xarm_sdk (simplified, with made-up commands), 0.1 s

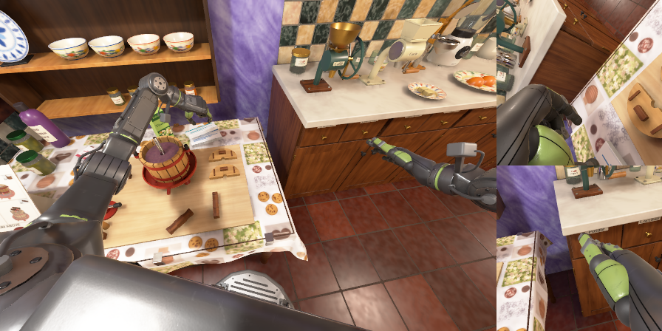R 460 -243 285, 7 67 -74, 99 -10 1, 28, tips 55 104 74, 26 141 100, 5 154 102, -18 145 97, -40 123 85. L 637 336 222, 31 13 -94, -41 91 -1, 30, tips 15 -16 124, 15 -78 125, 6 -44 74, -10 -41 66, -21 -39 60. Base. Camera 98 13 674, 61 14 -78, 22 -98 0
right.set_servo_cartesian([460.2, -243.0, 284.6, 179.5, -42.3, 84.5])
right.set_gripper_position(252)
right.move_thumb(55.1, 104.1, 74.3)
right.move_index(26.4, 141.1, 100.1)
right.move_middle(4.7, 153.9, 101.5)
right.move_ring(-17.6, 144.8, 97.3)
right.move_little(-39.7, 122.9, 85.0)
left.set_servo_cartesian([636.8, 336.2, 221.8, -179.4, 19.7, -155.6])
left.set_gripper_position(263)
left.move_thumb(15.2, -16.0, 123.9)
left.move_index(15.1, -77.6, 125.5)
left.move_middle(6.2, -43.9, 73.8)
left.move_ring(-9.7, -40.5, 66.2)
left.move_little(-21.4, -38.9, 59.6)
base.move(0.0, 0.0, 0.0)

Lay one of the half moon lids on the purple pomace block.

right.set_servo_cartesian([459.8, -243.3, 284.8, 179.5, -42.2, 84.5])
right.move_index(26.4, 143.6, 96.1)
right.move_middle(4.8, 153.8, 101.5)
right.move_ring(-17.9, 143.9, 97.9)
right.move_little(-39.6, 122.8, 84.8)
left.set_servo_cartesian([636.2, 336.0, 222.2, -179.2, 19.7, -155.5])
left.set_gripper_position(267)
left.move_thumb(15.3, -16.1, 123.9)
left.move_index(14.9, -78.3, 125.4)
left.move_middle(6.1, -44.0, 74.0)
left.move_ring(-9.8, -40.5, 65.5)
left.move_little(-20.8, -39.0, 58.8)
base.move(-0.9, -30.7, -1.6)
